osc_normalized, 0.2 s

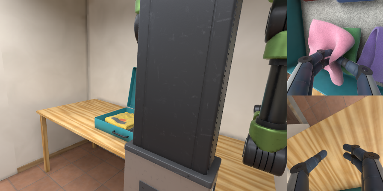R 486 -247 208, 9 0 -100, -94 34 -8, 38, tips 0 -28 146, 12 27 147, -12 27 147. L 552 390 71, -38 0 -92, 92 0 -38, 4, tips 0 8 141, 12 -13 145, -12 -12 145. Base. Camera -512 -159 636, 81 54 -23, 57 -82 6

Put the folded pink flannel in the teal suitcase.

[0.000, 0.000, 0.000, 0.000, 0.000, 0.000, 0.40, 0.000, 0.000, 0.000, 0.000, 0.000, 0.000, 0.000, 0.000, 0.000, 0.049, -0.001, -0.044, -0.003, -0.078, -0.001, 1.00, 0.000, 0.000, 0.000, 0.000, 0.000, 0.000, 0.000, 0.000, 0.000, 0.000, 0.000, 0.000]
